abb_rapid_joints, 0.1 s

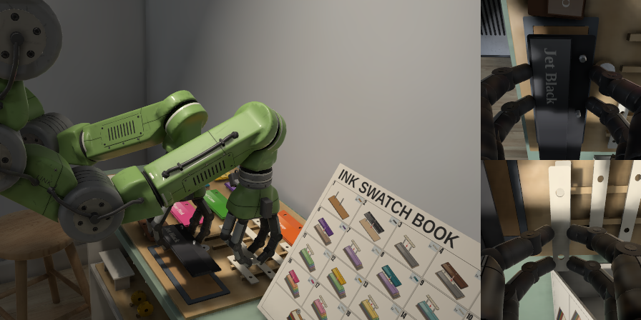R joints 3 -18 57 75 116 153 113, 457 -217 811, 0 0 -100, 100 0 0, 10, tips 18 -13 145, 18 13 145, -18 13 145, -18 -13 145. L joints -45 -7 46 75 116 153 -20, 367 -91 803, -1 0 -100, 100 -1 -1, 52, tips 18 34 147, 18 -35 146, -18 -34 146, -18 34 146. Torso joints 651. Base. Camera -11 -978 1368, 46 80 -38, 88 -48 5
T_ROB_R: MoveAbsJ [2.9,-17.6,56.9,75.3,115.9,152.5,113.2], vmax, fine, tool0;
T_ROB_R: g_MoveTo 10.3;
T_ROB_R: Set_thumb [18.4,-12.9,145.4];
T_ROB_R: Set_index [18.4,13.4,145.2];
T_ROB_R: Set_middle [-18.4,13.0,145.2];
T_ROB_R: Set_ring [-18.4,-13.4,145.2];
T_ROB_L: MoveAbsJ [-45.1,-6.9,46.0,75.2,116.1,152.7,-19.7], vmax, fine, tool0;
T_ROB_L: g_MoveTo 52.4;
T_ROB_L: Set_thumb [18.4,33.7,146.8];
T_ROB_L: Set_index [18.4,-34.7,146.2];
T_ROB_L: Set_middle [-18.4,-34.2,146.3];
T_ROB_L: Set_ring [-18.4,34.3,146.5];
Set_torso [650.8];
Set_base [0.0,0.0,0.0];

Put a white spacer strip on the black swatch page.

T_ROB_R: g_MoveTo 0.0;
T_ROB_R: Set_thumb [18.4,10.8,132.2];
T_ROB_R: Set_index [18.4,-21.1,124.0];
T_ROB_R: Set_middle [-18.4,-22.1,123.6];
T_ROB_R: Set_ring [-18.4,21.4,123.7];
T_ROB_L: MoveAbsJ [-45.2,-6.1,42.9,76.6,118.3,150.2,-17.4], vmax, fine, tool0;
T_ROB_L: g_MoveTo 38.0;
T_ROB_L: Set_thumb [18.4,18.4,143.3];
T_ROB_L: Set_index [18.4,-13.3,141.3];
T_ROB_L: Set_middle [-18.4,-12.8,141.1];
T_ROB_L: Set_ring [-18.4,13.9,141.9];
Set_base [0.1,-0.1,0.0];
